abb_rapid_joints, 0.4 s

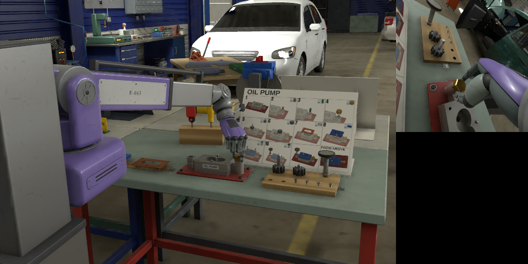R joints 15 79 209 -32 -99 121, 635 -263 70, 0 0 -100, -72 -70 0, 8, tips 12 28 121, 15 69 123, 7 33 70, -8 29 64, -17 31 56. Torso joints 659. Base. Camera -775 -639 563, 90 34 -27, 34 -94 -3
MoveAbsJ [15.0,79.3,209.4,-31.7,-98.9,121.3], vmax, fine, tool0;
g_MoveTo 7.7;
Set_thumb [11.9,28.1,121.4];
Set_index [14.8,69.0,122.8];
Set_middle [6.9,32.6,69.7];
Set_ring [-8.1,29.1,64.3];
Set_little [-17.1,30.9,56.3];
Set_torso [659.1];
Set_base [0.0,0.0,0.0];

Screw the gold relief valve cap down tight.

MoveAbsJ [15.0,79.2,209.5,-31.7,-98.9,121.1], vmax, fine, tool0;
g_MoveTo 0.0;
Set_thumb [20.6,45.9,115.4];
Set_index [17.2,53.0,119.7];
Set_middle [6.8,32.8,69.6];
Set_ring [-8.3,29.4,63.0];
Set_little [-16.7,30.6,57.1];
Set_base [0.1,0.0,0.0];
